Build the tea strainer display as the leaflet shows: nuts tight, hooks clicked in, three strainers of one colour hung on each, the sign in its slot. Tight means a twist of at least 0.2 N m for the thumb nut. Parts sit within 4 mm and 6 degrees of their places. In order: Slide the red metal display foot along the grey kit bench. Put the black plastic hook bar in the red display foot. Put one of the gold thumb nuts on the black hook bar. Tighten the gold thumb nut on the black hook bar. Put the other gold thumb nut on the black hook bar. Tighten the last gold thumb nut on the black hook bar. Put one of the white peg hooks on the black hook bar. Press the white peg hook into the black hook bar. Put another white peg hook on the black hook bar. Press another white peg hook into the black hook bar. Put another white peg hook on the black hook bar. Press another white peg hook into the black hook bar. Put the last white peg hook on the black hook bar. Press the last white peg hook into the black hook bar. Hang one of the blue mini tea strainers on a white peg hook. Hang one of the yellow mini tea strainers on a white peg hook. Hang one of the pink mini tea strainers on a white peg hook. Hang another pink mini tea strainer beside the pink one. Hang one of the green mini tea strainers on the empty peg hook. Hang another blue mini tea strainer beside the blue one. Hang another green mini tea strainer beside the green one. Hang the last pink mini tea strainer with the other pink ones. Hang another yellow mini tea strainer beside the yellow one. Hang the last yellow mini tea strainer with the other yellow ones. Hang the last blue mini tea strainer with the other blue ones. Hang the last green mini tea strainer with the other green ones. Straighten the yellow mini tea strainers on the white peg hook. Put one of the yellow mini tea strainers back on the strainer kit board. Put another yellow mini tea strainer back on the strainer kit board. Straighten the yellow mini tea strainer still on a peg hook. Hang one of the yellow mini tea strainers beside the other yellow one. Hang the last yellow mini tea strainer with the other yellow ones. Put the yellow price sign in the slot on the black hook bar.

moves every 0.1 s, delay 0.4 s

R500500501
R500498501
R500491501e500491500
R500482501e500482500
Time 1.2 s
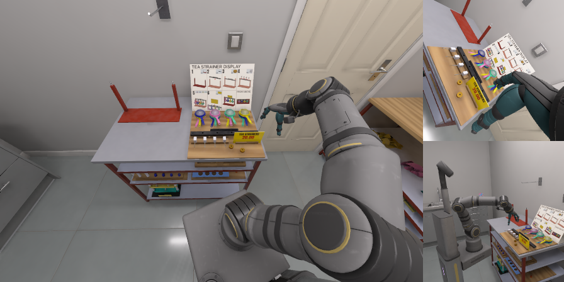C550 R556597351500600500462500593081t513490603i518589604m503590605e540554256 E477550

R500472501e500474500
R500466501e500471501
R499466501e500471501
R499468501e500471500
R500471501e500471500
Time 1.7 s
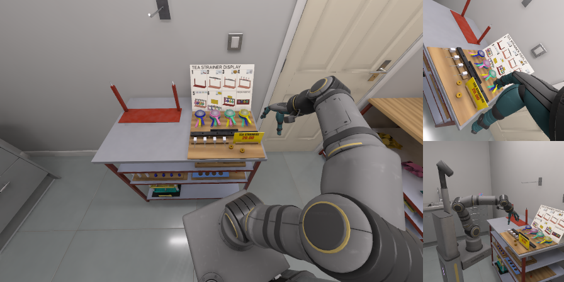C550 R557595348500600500460500592081t513490603i518589604m503590605e543552252 E477550

R500472501e500471500
R500475501e500471500
R500482501e500476500
hold
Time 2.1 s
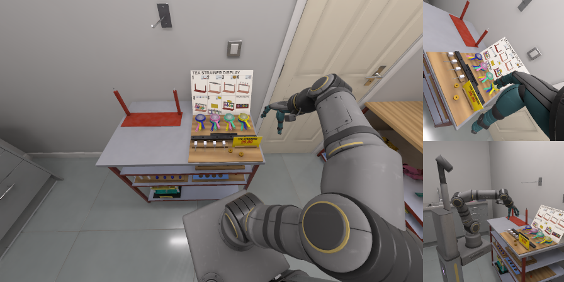C550 R557594347500600500462500592081t513490603i518589604m503590605e541552252 E477550

R500497501
hold
hold
hold
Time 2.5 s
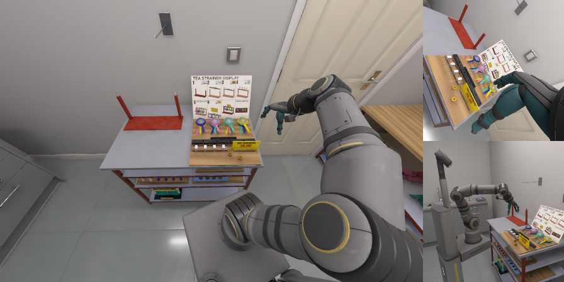C550 R554590348500600500461500592081t513490603i518589604m503590605e539547253 E477550

B502505498
B506512494
B511521489
B516530485
B520538481
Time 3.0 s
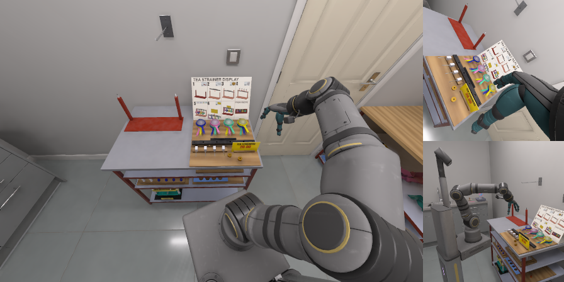C550 R561595350500600500462500593081t513490603i518589604m503590605e545552254 E477550

B524545477
B527550473
B530556471
B533560469
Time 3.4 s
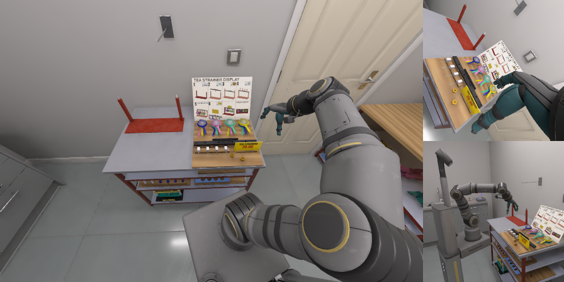C550 R557600353500600500462500593081t513490603i518589604m503590605e540556257 E477550

B535564467
B536566466
B536567465
B536566466
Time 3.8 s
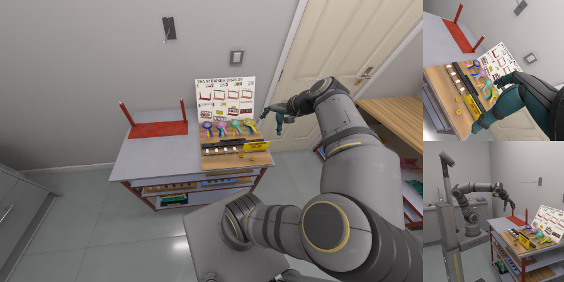C550 R556593352500600500462500593081t513490603i518589604m503590605e539550257 E477550

B535565466
B533562468
B531559469
B529554472
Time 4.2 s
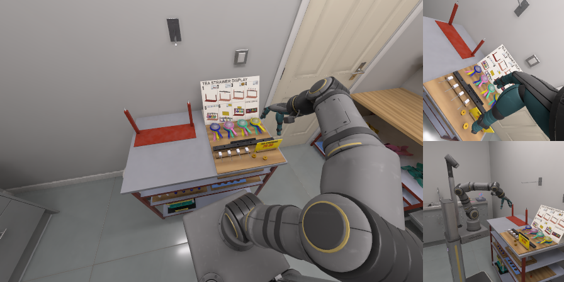C550 R554594349500600500463500593081t513490603i518589604m503590605e538550254 E477550

B526548475
B522541479
B518534483
B513526487
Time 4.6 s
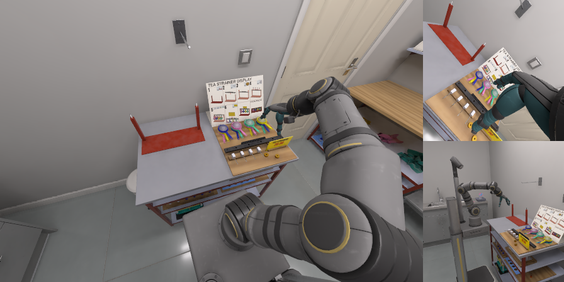C550 R556593348500600500462500592081t513490603i518589604m503590605e540549253 E477550

B509517491
hold
hold
hold
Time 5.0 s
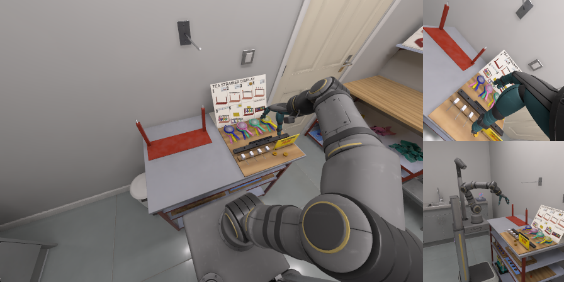C550 R558595348500600500462500593081t513490603i518589604m503590605e542552253 E477550

hold
hold
hold
hold
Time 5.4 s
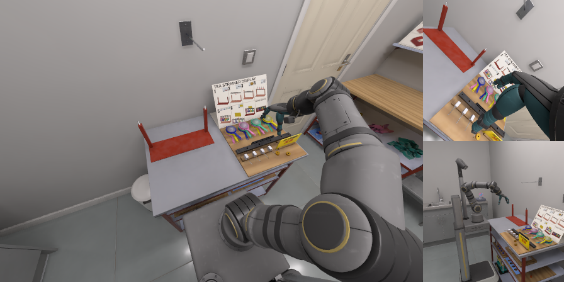C550 R559595351500600500461500592081t513490603i518589604m503590605e544552255 E477550

E505499
E523495
E546490
E561487
E554489
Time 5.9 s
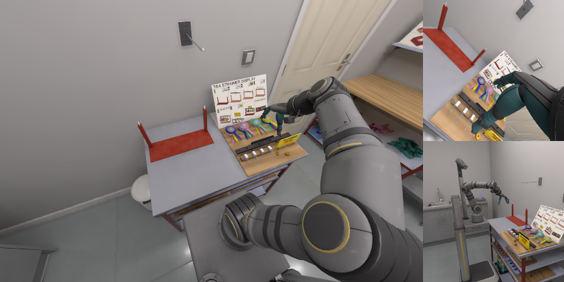C550 R559595351500600500461500592081t513490603i518589604m503590605e543552255 E477550

hold
hold
hold
hold
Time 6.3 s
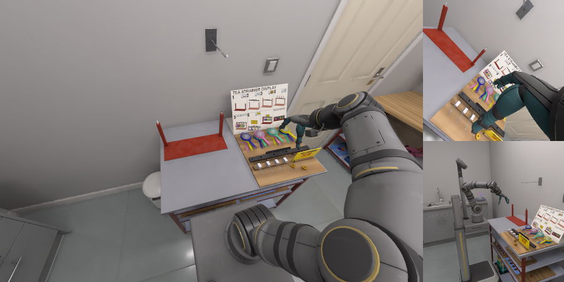C549 R572595340500600500475500597081t513490603i518589604m503590605e543551247 E487548

hold
hold
hold
Rt506503501i500503499m500501500
Rt531522501i501508497m500508499
